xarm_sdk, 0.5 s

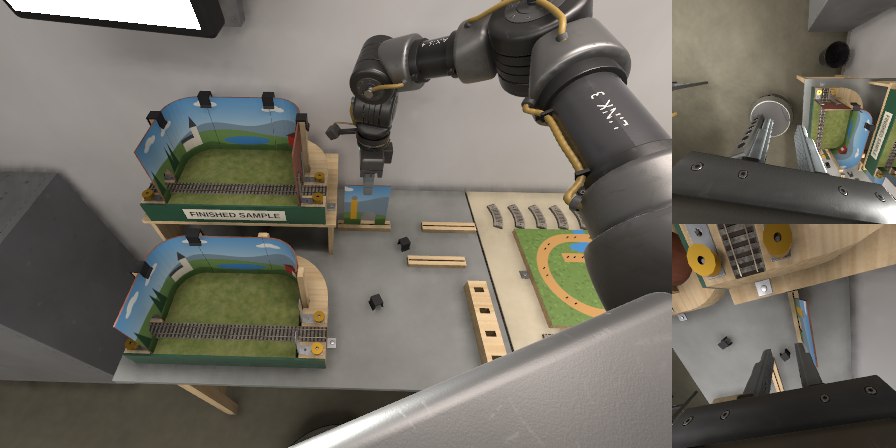R 613 -285 223, -1 0 -100, 93 -37 -1, 31. L 330 400 498, 0 0 -100, 82 -57 0, 31. Base. Head -20 52. Camera 121 -26 772, 58 -21 -79, -34 -94 0
right.set_servo_cartesian([612.7, -285.1, 222.8, -179.7, 0.1, 68.2])
right.set_gripper_position(236)
left.set_servo_cartesian([330.4, 399.9, 498.4, 179.7, 0.1, 54.9])
left.set_gripper_position(242)
base.move(0.0, 0.0, 0.0)
head.move(-20.0, 52.0)

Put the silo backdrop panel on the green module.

right.set_servo_cartesian([648.9, -305.6, 197.7, -180.2, 0.1, 68.3])
left.set_servo_cartesian([330.2, 400.5, 497.6, 179.7, 0.2, 55.0])
base.move(-0.1, 0.0, 0.0)
